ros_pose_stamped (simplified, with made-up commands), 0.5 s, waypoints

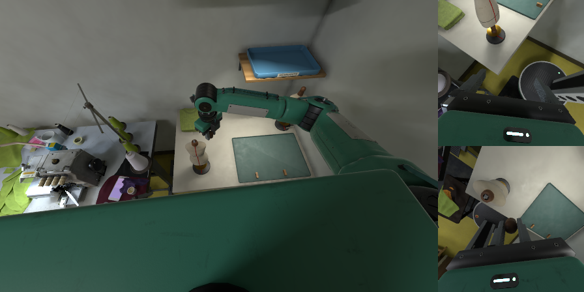R 489 -26 371, 0 0 -100, 68 -74 0, 27. L 248 254 206, 39 -54 -74, -89 -42 -16, 110. Base. Camera 119 -24 915, 49 -5 -87, -12 -99 -1
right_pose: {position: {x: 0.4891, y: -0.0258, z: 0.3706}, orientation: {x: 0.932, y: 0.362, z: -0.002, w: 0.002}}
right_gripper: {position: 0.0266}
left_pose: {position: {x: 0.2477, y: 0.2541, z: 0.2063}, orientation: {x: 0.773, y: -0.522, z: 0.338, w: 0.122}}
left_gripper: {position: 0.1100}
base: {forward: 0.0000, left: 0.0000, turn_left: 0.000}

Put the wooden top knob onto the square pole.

right_pose: {position: {x: 0.4966, y: 0.0519, z: 0.3746}, orientation: {x: 0.895, y: 0.446, z: -0.002, w: -0.002}}
right_gripper: {position: 0.0207}
left_pose: {position: {x: 0.2477, y: 0.2540, z: 0.2064}, orientation: {x: 0.773, y: -0.522, z: 0.338, w: 0.123}}
base: {forward: -0.0001, left: -0.0005, turn_left: 0.000}
